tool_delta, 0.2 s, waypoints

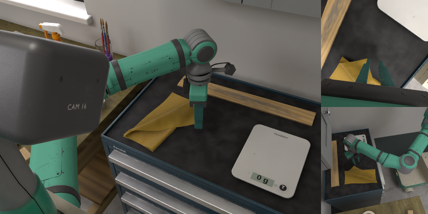R 63 741 708, 0 100 0, -13 0 -99, 28. Camera 1744, -5 69 72, 100 8 0

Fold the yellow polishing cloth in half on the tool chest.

R498495501500500494500
